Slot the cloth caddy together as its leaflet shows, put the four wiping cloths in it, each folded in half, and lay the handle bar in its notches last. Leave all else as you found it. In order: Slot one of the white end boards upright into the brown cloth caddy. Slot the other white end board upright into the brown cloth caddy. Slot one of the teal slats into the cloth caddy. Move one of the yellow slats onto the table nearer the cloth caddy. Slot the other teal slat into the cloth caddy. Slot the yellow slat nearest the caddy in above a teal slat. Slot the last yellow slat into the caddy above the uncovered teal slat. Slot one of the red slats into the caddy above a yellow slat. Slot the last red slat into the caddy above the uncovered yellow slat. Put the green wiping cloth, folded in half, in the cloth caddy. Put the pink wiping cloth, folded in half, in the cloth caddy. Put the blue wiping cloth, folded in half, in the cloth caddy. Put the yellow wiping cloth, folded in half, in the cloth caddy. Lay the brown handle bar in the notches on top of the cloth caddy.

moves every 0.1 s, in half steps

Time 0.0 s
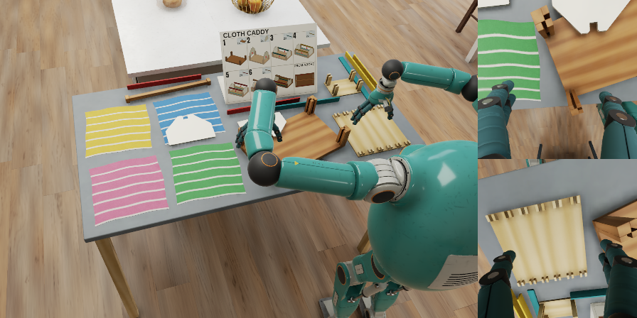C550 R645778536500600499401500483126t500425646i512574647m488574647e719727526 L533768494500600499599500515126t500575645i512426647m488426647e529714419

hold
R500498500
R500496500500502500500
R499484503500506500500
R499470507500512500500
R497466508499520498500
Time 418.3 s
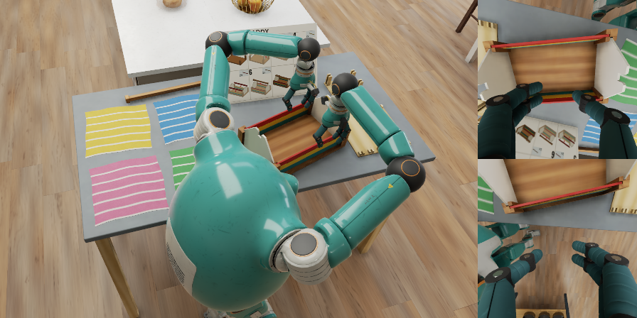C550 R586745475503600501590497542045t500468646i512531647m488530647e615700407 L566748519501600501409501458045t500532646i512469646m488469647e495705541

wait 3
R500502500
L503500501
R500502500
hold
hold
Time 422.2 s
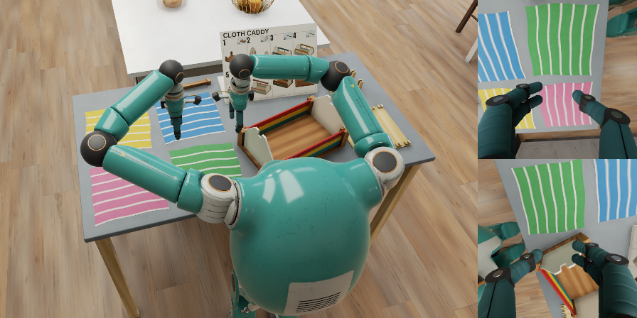C550 R510745492499600503484497599045t500468646i512531647m488530647e584700502 L462748485499600501516502401045t500532646i512469646m488469647e422705423

B502495527
B502496519
B501498512
hold
hold
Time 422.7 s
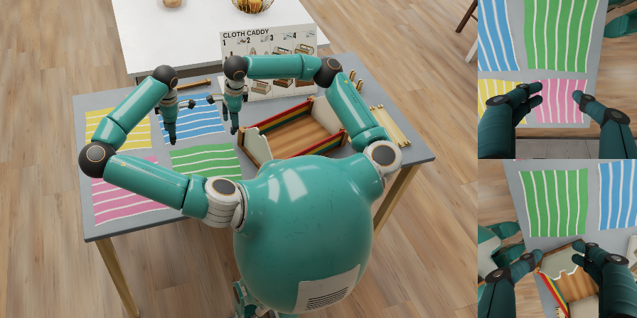C550 R507745490499600503477497597045t500468646i512531647m488530647e580700505 L459748480499600501522501403045t500532646i512469646m488469647e423705415

hold
hold
hold
R502496499 L502496499
R501494497503500501500 L501494497503500501500
R501510497 L501508497
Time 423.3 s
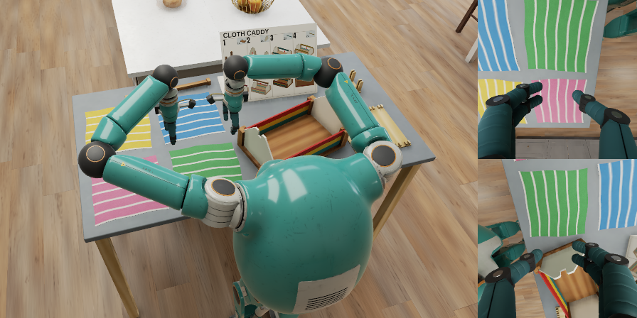C550 R507745489498600503478496597045t500468646i512531647m488530647e580700505 L459748480499600502522502403045t500532646i512469646m488469647e423705415

R503534501 L503528501
R506552504 L504546505
R505560507 L504556505
R506564504 L506560504
R505564502 L505560502
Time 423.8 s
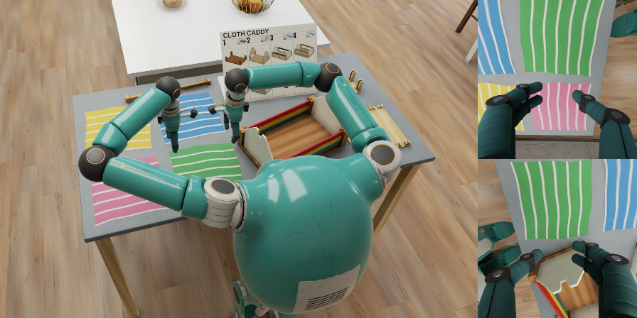C550 R508758490498600504478496597045t500468646i512531647m488530647e582707507 L460760480499600502522503403045t500532646i512469646m488469647e422709416

R506564504 L505562502502502499500
R504564505499500498500 L506562504
R506564504 L506560504
R506564504 L506560504
R506564504500498500500e506530504 L505560502
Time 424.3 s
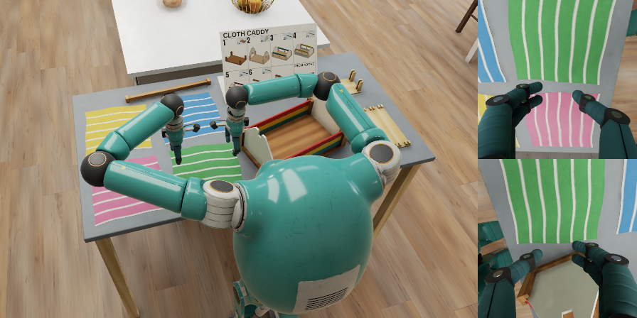C550 R510776491499600503478496597045t500468646i512531647m488530647e583718509 L462777481499600503521503402045t500532646i512469646m488469647e421717417

R506564504 L505560502501500502500
R506562504 L506560504
R504562505 L506560504
R504554505 L503548503e502518506
R503542503 L503538501e502510504
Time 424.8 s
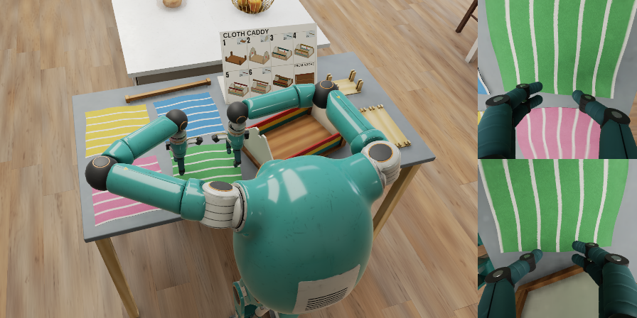C550 R511791492499600503477496597045t500468646i512531647m488530647e584727509 L463792482499600503521503402045t500532646i512469646m488469647e422724419

R503524501 L503522501
R503510501 L500510500
R500502500 L500502500
R500502500
L500500500
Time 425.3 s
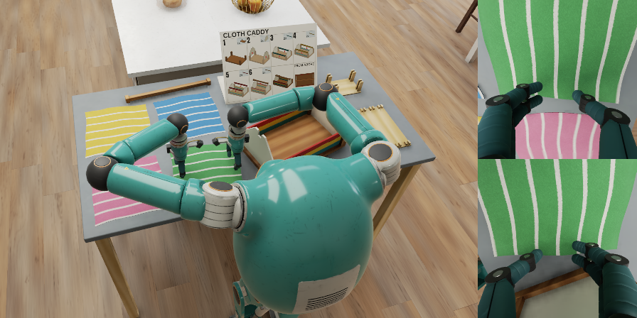C550 R511796493499600504477496597045t500468646i512531647m488530647e585729509 L464796482499600503521504402045t500532646i512469646m488469647e422725420

hold
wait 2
R501498497 L501500497
R500498496 L500500496
hold
hold
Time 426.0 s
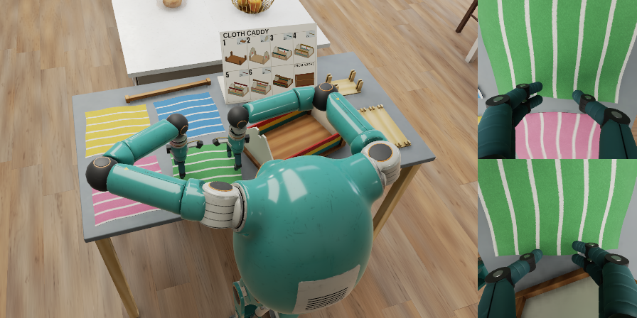C550 R511796492499600504477496597045t500468646i512531647m488530647e585729509 L464796482499600503521504402045t500532646i512469646m488469647e422725419

R500502500 L502502499
R499508498 L502510499
R499514498 L500518500
R497516499 L500520500
R497516499 L500518500
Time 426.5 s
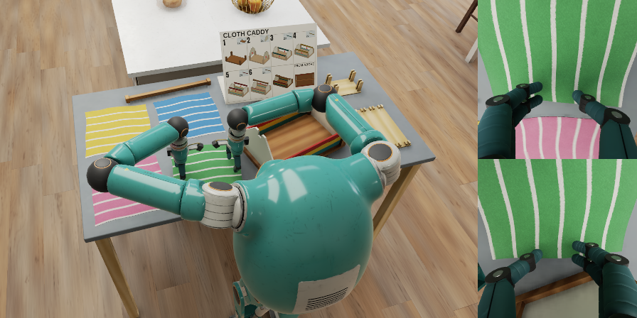C550 R511799492499600504477496597045t500468646i512531647m488530647e584730509 L464799482499600503521504402045t500532646i512469646m488469647e422727420

R497514499 L498516501
R498510501 L498512501
R500506500 L500506500
R500502500
hold
L500500500
hold
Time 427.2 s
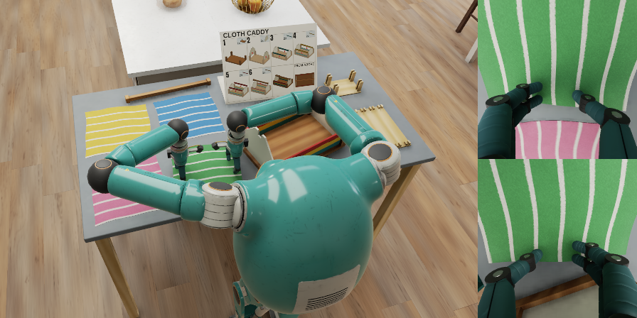C550 R511801492499600504477496597045t500468646i512531647m488530647e584732509 L464802482499600503521504402045t500532646i512469646m488469647e422728420

R500502500 L500504500
R500504500 L500506500
R500506500 L500506500
R500506500 L500506500
R500506500 L500506500
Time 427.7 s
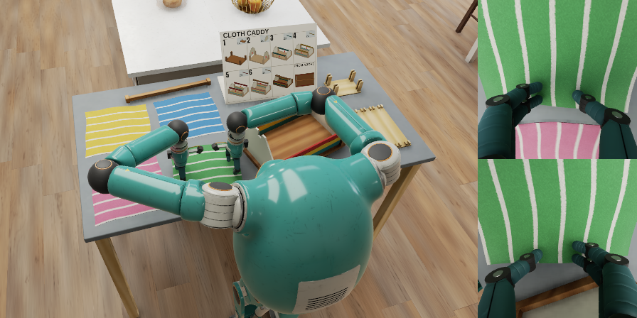C550 R511802492499600504477496597045t500468646i512531647m488530647e584732509 L464803482499600503521504402045t500532645i512469646m488469647e422729420

R501506502 L500508500
R501506502
R499506503 L500506500
R501508502
R500506500
hold
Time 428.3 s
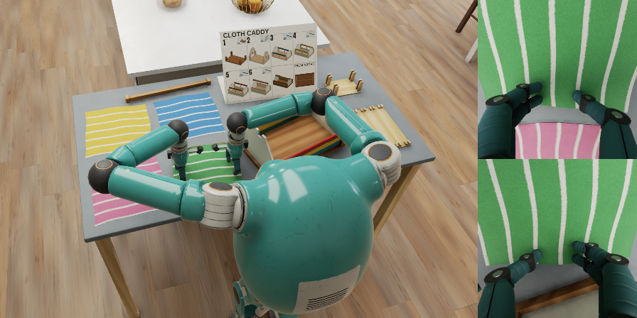C550 R511803492499600503477497597045t500468645i512531647m488530647e584733508 L464803481499600503521503402045t500532645i512469646m488469647e422729420

hold
Lt500500501
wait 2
R499504503500500500500
L501506502500500500500
R501504502497500499500 L499504503497500499500
L499504503497500499500
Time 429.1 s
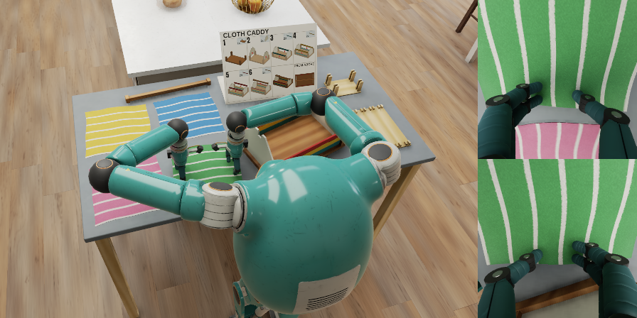C550 R511803492499600501477499597045t500468645i512531647m488530647e584733508 L464803482499600501521501402045t500532646i512469646m488469647e422729421

R501504502497500499500 L500504500497500499500
Lt500499500
R500506500m500501500 L500506500
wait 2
Rm500501500
hold
Lt500499499
Rm500501500
Rt500508500i500492500m500492500 Lt500491499i500508500m500508500
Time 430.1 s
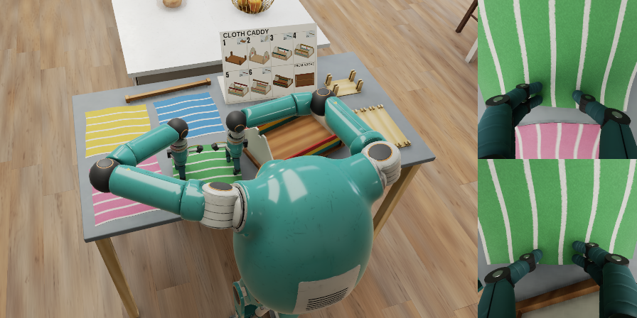C550 R511803492500600500477500597045t500468645i512531647m488530646e584733508 L464803482500600500521500402045t500532645i512469646m488469646e422729421

Rt500512500i500488500m500489500 Lt500488500i500511500m500511500
R501506502498500501500t500509500i500488500m500488500 L499506498497500499500t500489500i500512500m500512500
Rt500507498i500497499m500496499 Lt500496499i500504499m500505499
R500506504t500517495i500491497m500490497 L500508496t500487495i500510497m500515496
Rt500525490i500485494m500484494 Lt500480491i500515494m500522493
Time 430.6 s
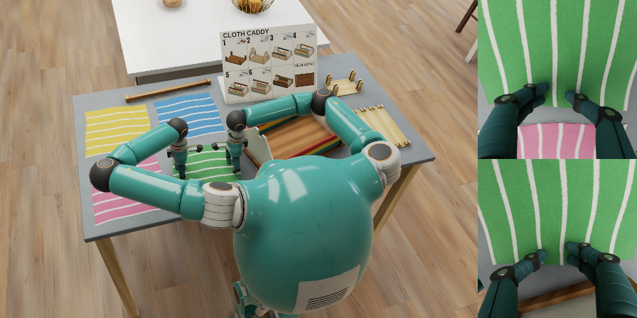C550 R510803492499600499476501597024t500478645i512519646m488521646e584734508 L464803482499600500521501402024t500519644i512481645m488474646e422729422

Rt500522491i500484495m500483495 Lt500480492i500515495m500522494
R500498500t500514494i500488496m500486496 L500498500500500500500t500506503i500497502m500497501
Rt500509497i500491498m500491498 L500494504t500503504i500500502m500498502
Rm500491497 Lt500494499i500507499m500504500
R500502500t500511496i500489497m500490497 Lt500485493i500513495m500512496
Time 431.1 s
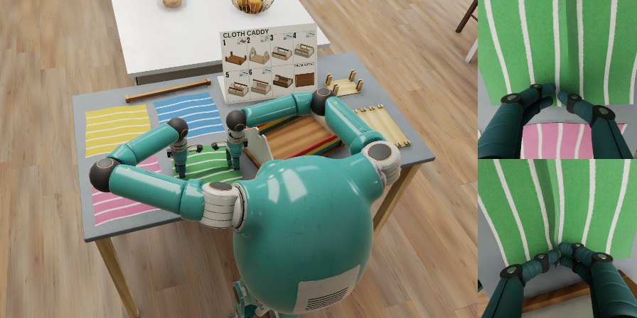C550 R510803492499600499476501597000t500493640i512509644m488510643e584734509 L464803482499600500521500402000t500507641i512491644m488488644e422729422

Rt500512495i500488495m500489496 Lt500490494i500508496m500511496
Rt500509496i500491496m500491497 Lt500517506i500487504m500490504
Rt500505499i500494498m500494499
Rt500501500i500497499m500497499
Rt500498501i500499500m500499500
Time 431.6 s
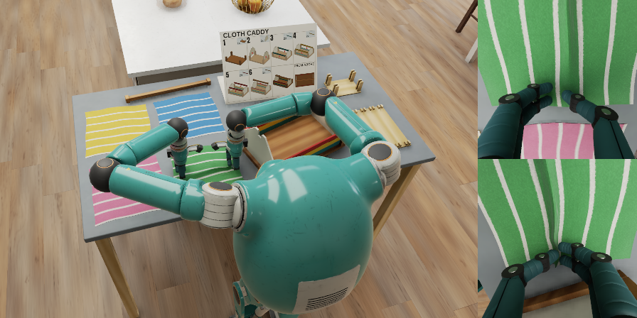C550 R510803492499600499477501597000t500493642i512509645m488510645e584734508 L464803482500600500521500402013t500515644i512485646m488485646e422729422

Rt500497502
Rt500496503i500501501m500501501 Lm500497501
Rm500502501 Lt500502501
Rt500498501
Lm500497501
R500494500503500501500
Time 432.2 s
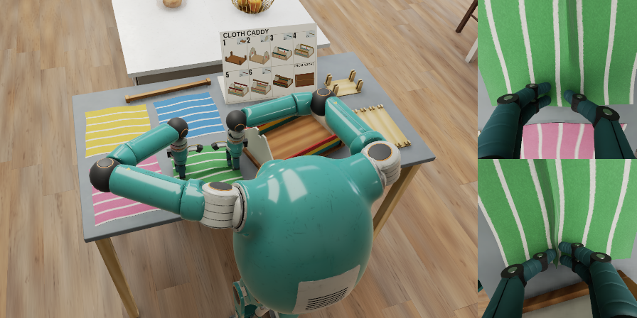C550 R510803492499600499477501597004t500489644i512510646m488511645e584734508 L464803482500600500521500402018t500518645i512482646m488483646e422729422

R499488503505500502500t500496501i500504501m500504501 Lm500497501
R499492503507500501500t500491501i500509501m500508501 Lt500502501
R500498500506500499500t500488501i500512501m500511501
R499500498504500500500i500510500 Lm500497500
R499500498503500501500
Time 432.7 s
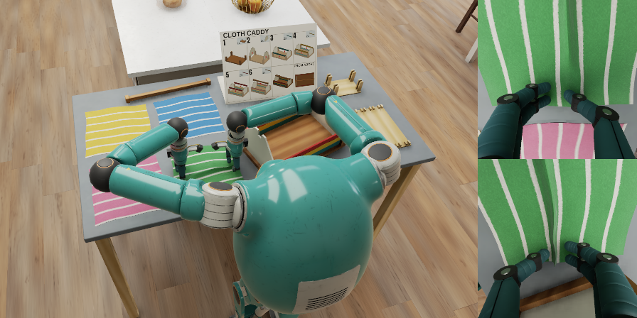C550 R510801492498600504477496597023t500479646i512519647m488519647e584732509 L464803482499600500521500402019t500518646i512482646m488483647e422729422

Lt500503500
Lm500498501
hold
hold
hold
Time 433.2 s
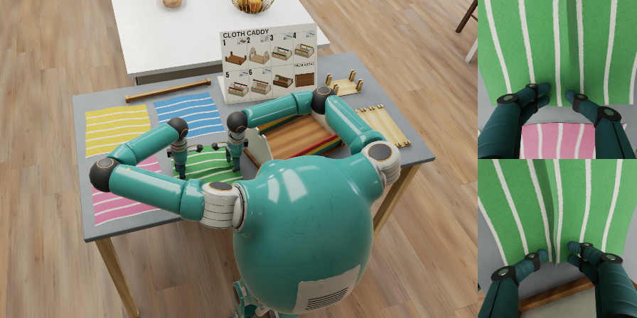C550 R510801492498600505477495597029t500476646i512523646m488523647e584732509 L464803482499600500521500402022t500521645i512482647m488481647e422729422

hold
R501502497 Lt500500501m500499501
R503504492
R503504488
R502504488 Lm500499500
R502506488 Lt500499500m500500501
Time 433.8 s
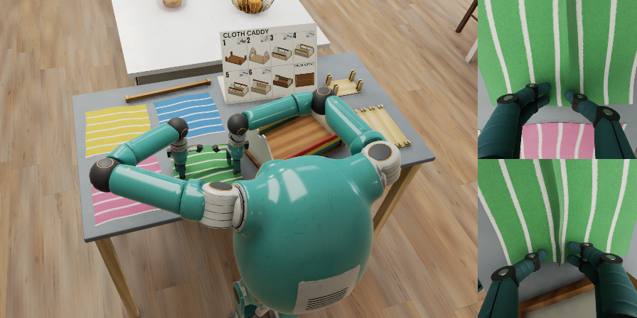C550 R511802490498600505477495597029t500476646i512523646m488523647e584733509 L464803482499600500521500402021t500520646i512482647m488481647e422729422

R502506490 Lm500501500
R502504490
R502504488
hold
R501504497t500497501 Lt500499499
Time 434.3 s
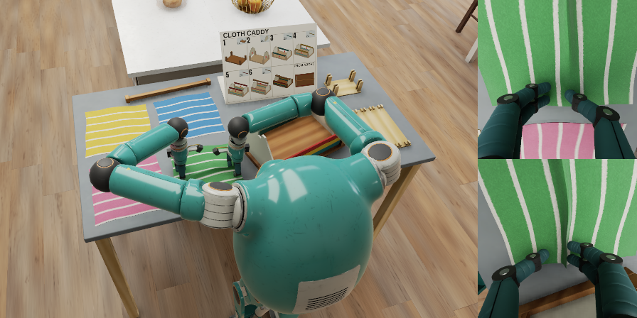C550 R511803488498600505477495597027t500479645i512523646m488523647e584733508 L464803482499600500521500402021t500520646i512482647m488481647e423729422

Rt500496501
Rt500495501 Lm500501499
hold
Rt500494501
R502502499t500490501i500504500m500504499 L500500500t500505500i500495500m500496500
R501496502t500479501i500512500m500512500 L500490500502500499500t500515500i500485500m500486500
R498492505t500469500i500520500m500520500 L498478501503500501500t500526499i500473499m500475499
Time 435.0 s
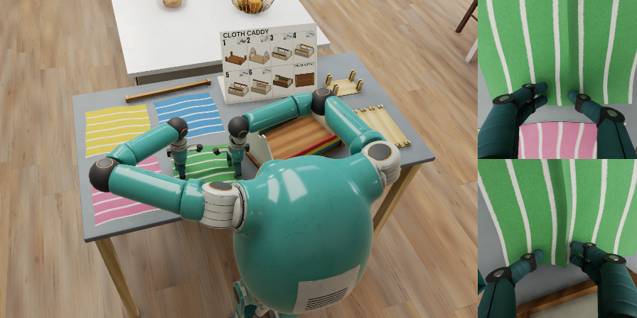C550 R511802488498600505476495597047t500465646i512530647m488530647e584733508 L464801482500600501521501402037t500528645i512473647m488474646e422729421

R499492507498500501500t500462497i500525500m500525500 L499482503503500501500t500526500i500473500m500472500
R500496504496500500500t500477499i500525500m500525500 Lt500525500i500474500m500474500
Rt500492500 Lt500517500i500482500m500482500
Rt500502501 Lt500510500i500490500
hold
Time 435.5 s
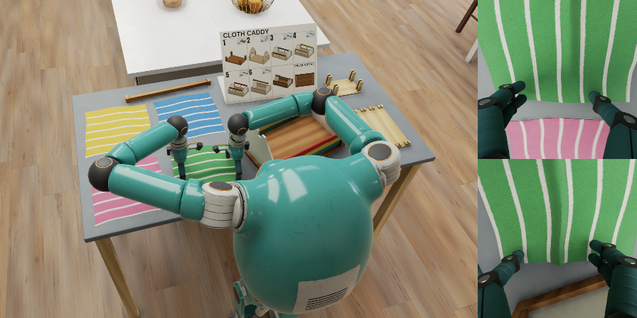C550 R511802489498600503476497597100t500440645i512558647m488557647e584733509 L463800483499600502521502402098t500558645i512443647m488443647e422728421

Ri500501500
hold
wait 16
R500502500
R500504500
R500506500
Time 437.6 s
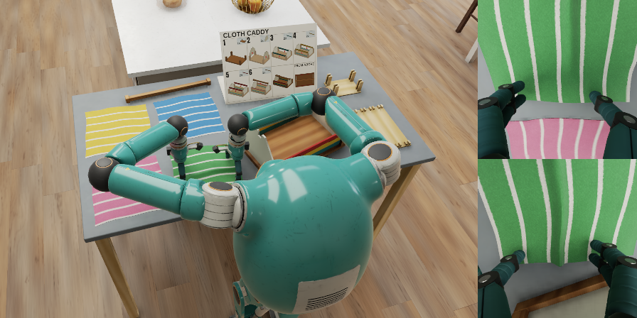C550 R511802489498600503476497597100t500440645i512558647m488558647e584733509 L463800483499600502521502402099t500559646i512442647m488442646e422728421

R500506500
R500504500
R500504500
R500504500
R500504500
hold
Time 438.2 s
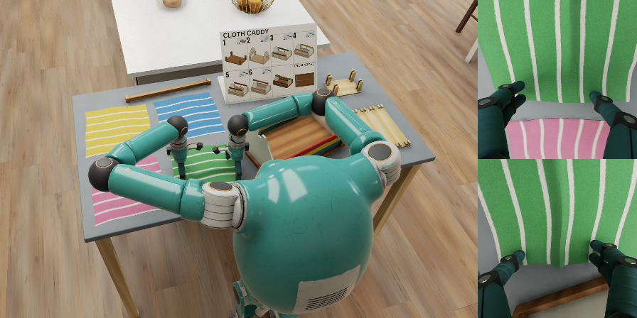C550 R511803488498600502476497597100t500441645i512558647m488558647e584734508 L463800483499600502521502402099t500559646i512442647m488442646e422728421

R500504500t500501501
hold
R500504500
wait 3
R500504496
R501504493
R501504493
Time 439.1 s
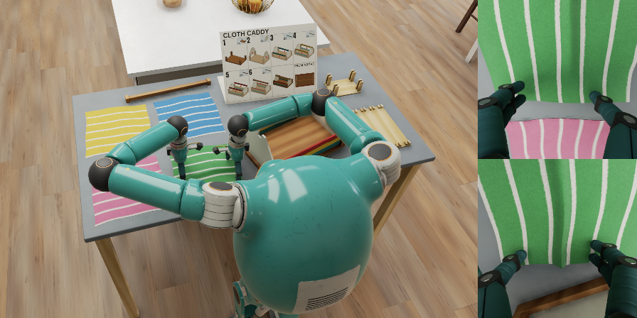C550 R511803488498600502476498597097t500443646i512558647m488558647e584734508 L464800483499600501521502402099t500559646i512442647m488442646e422728421

R503506492t500498500
R502504490
R502504490t500495500
R502506490t500494499
R502506490t500493499
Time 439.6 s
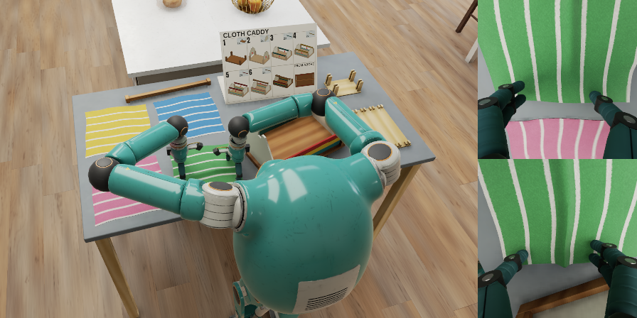C550 R512803486498600502476498597096t500445646i512558647m488558647e584734508 L463800483499600501521502402099t500559646i512442647m488442646e422728421

R502504488t500492499
R502504490t500492499
Rt500492499
hold
Rt500494499
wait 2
Rt500496499
R502502499
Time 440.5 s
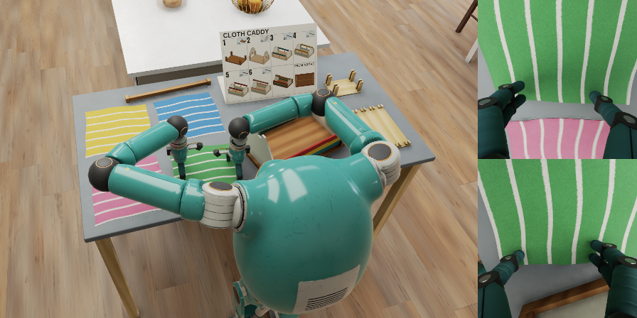C550 R512803485498600502477497597101t500439645i512558647m488558647e584734508 L463800483499600502521502402099t500559646i512442647m488442646e422728421

R500496504t500497499 L499500503
R497492512 L499500507
R494490522502500499500t500501500 L498500512503500501500
R493492529502500499500t500503501 L496502515
R491496534503498501500t500504501 L495502518503498501500
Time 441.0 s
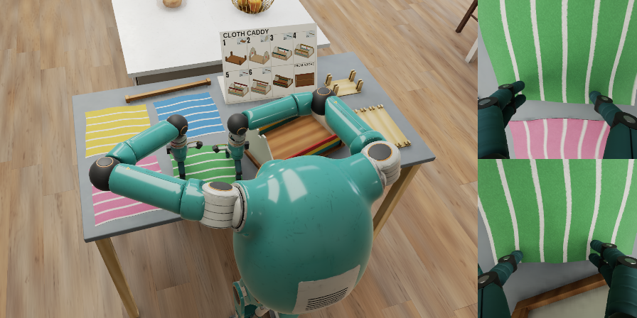C550 R511801490499600503476497597103t500438645i512558647m488558647e584733509 L463800485499600503521503402099t500559646i512442647m488442646e423728422

R492498536 L495502519
R491500534504500498500 L498502520502498499500
R490500533 L499504518
R493502529 L497502512503500501500
R497504523 L497502508
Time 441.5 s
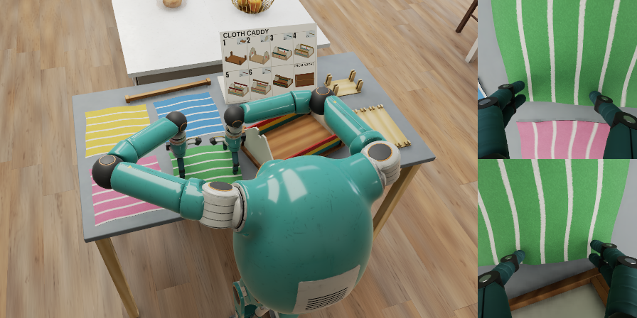C550 R509801498499600505476495597100t500441645i512558647m488558647e583732508 L462801490499600504522504403099t500559646i512442647m488442646e424729425

R499504513
R498504505
L500500500
hold
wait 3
R500502500 L500502500
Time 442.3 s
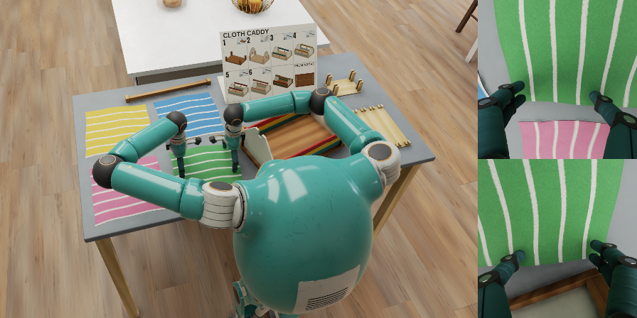C550 R508802501499600505476495597100t500441645i512558647m488558647e583733508 L462801490498600505522505403099t500559646i512442647m488442646e424729425

R500504500 L500504500
R500504500 L500506500
R500504500 L500506500
R500506500 L500506500
R500506500 L500506500
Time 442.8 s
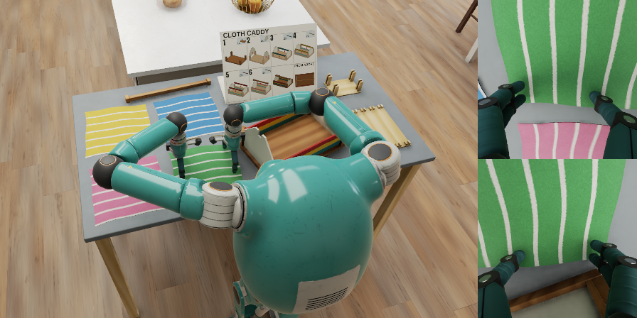C550 R508802501499600505476495597100t500440645i512558647m488558647e583733508 L462802490498600505522505403099t500559646i512442647m488442646e424730425

L500506500
L500506500
hold
hold
R501504502503500501500 L498504501
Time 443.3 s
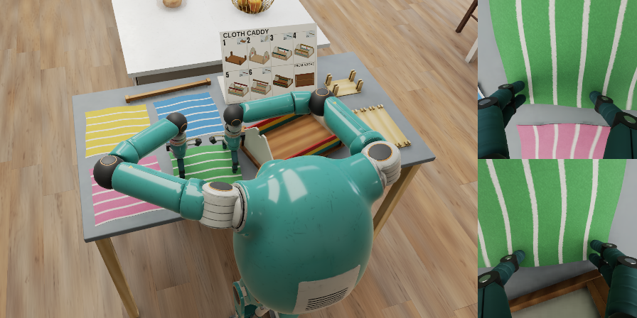C550 R508803501499600504476496597100t500440645i512558647m488558647e583733508 L462803490498600504522504403100t500559645i512442647m488442646e424731425

R500504504 L497504503
R499504507t500501501 L498504505
R499504507t500502501 L497502508
R497502508t500504501 L498502510
R498502510t500505501 L498504510t500497501
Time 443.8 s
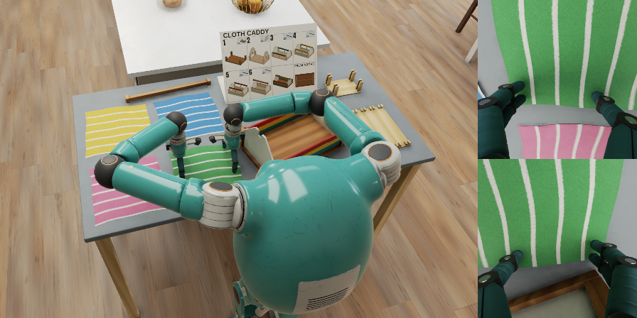C550 R508803502499600504476496597103t500438645i512558647m488558647e583733508 L461803492499600504522504403103t500563645i512442647m488442646e424731426

R498504510t500506501 L498502510t500495501
R498504512t500506501 L498502510t500493501
R498504512t500507501 L498504510t500492501
R498504512t500508501 L496504511
L498504510t500492501
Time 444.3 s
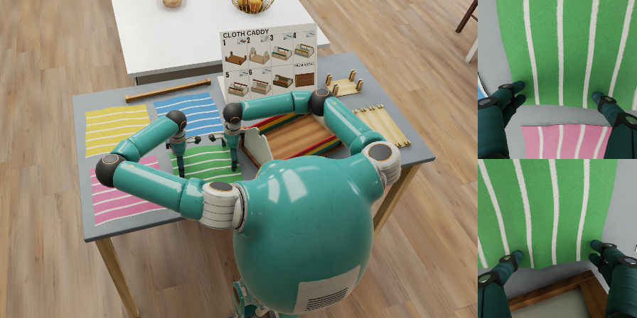C550 R507803503499600504476495597103t500438645i512558647m488558647e582733508 L461803493499600504522504403103t500563645i512442647m488442646e425731428

Rt500508501 Lt500491501
Rt500508501 Lt500491502
Rt500509501 Lt500491502
Lt500490502
L499498503500500500500t500499502i500491500m500491500
L498492505503500501500t500508502i500485500m500485500
R501502506 L498492505t500512501m500487500
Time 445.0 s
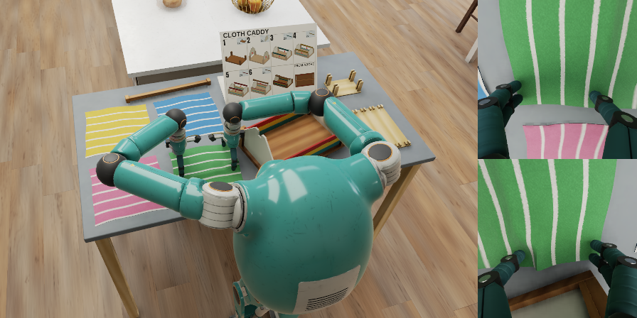C550 R507803504499600504476496597100t500441645i512558647m488558647e582734508 L461802494498600503522504403111t500562647i512433647m488434647e425731428

L499494503504498500500t500511500i500493500m500492500
Rt500506501 L500498500t500507499
L500500500500500500500i500499500
Lt500502499
Rt500504501
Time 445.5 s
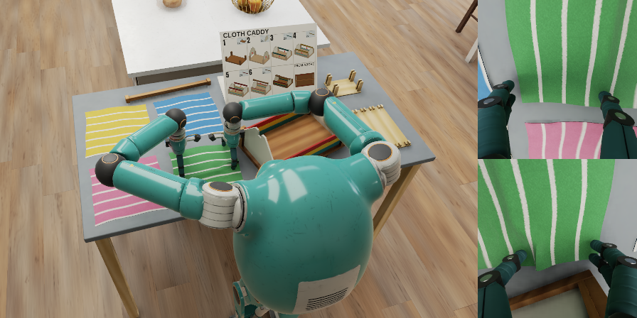C550 R507802504499600505476495597098t500443646i512558647m488558647e583733508 L461801494498600505523505403126t500574646i512426647m488426647e425731427

L500502500
Rt500503501
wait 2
Rt500502501
Rt500502500
hold
Rt500502500
Rt500501500
hold
L500504500
L500506500
